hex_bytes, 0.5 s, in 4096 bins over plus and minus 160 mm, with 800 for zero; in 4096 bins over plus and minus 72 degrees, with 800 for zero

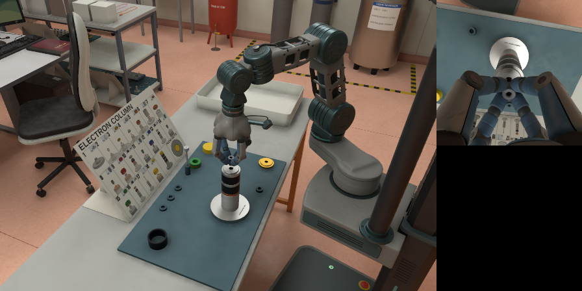R 39 661 833, -1 100 0, -86 0 -51, 14, tips 0 -17 156, 16 0 157, 0 16 157, -16 0 157. Camera 890, 0 59 80, 100 0 0

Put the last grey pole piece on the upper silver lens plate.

8077F683A800800800FF8800800800800800800800800800800800800
